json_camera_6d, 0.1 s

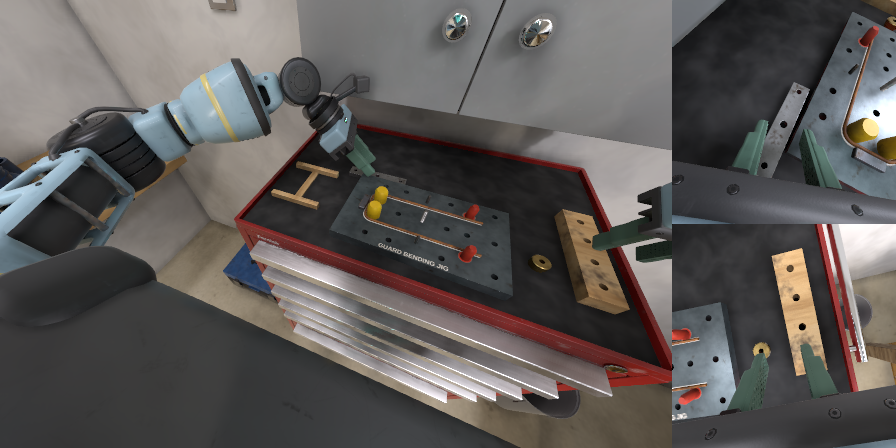R 380 30 293, 13 34 93, 93 30 -24, 37. L 73 -135 502, 67 54 51, -14 76 -63, 37. Base. Camera 342, 0 -63 -77
{"right": {"position": [0.380, 0.030, 0.293], "rotation": [0.355, -0.894, 0.272, 0.925, 0.295, -0.238], "gripper": 0.037}, "left": {"position": [0.073, -0.135, 0.502], "rotation": [0.727, -0.357, -0.587, -0.136, 0.762, -0.633], "gripper": 0.037}, "base": [0.000, 0.000, 0.000]}

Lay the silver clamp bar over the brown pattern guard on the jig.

{"right": {"position": [0.380, 0.030, 0.293], "rotation": [0.355, -0.894, 0.272, 0.925, 0.295, -0.238], "gripper": 0.037}, "left": {"position": [0.070, -0.136, 0.503], "rotation": [0.723, -0.357, -0.591, -0.140, 0.762, -0.632], "gripper": 0.037}, "base": [0.000, 0.000, 0.000]}
